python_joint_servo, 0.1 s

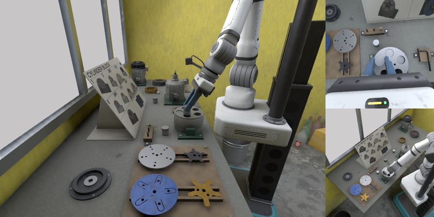R joints -69 2 139 128 -30 96, 278 326 117, 47 14 -87, 30 -95 1, 28. Torso joints 435. Base. Camera 179 928 369, 29 -87 -40, -95 -31 -1
arm.servo_j([-1.207, 0.043, 2.427, 2.234, -0.521, 1.671])
arm.gripper.move(0.028)
torso.move(0.435)
base.move(0.000, 0.000, 0.000)

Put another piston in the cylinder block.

arm.servo_j([-1.213, 0.052, 2.425, 2.224, -0.521, 1.687])
arm.gripper.move(0.018)
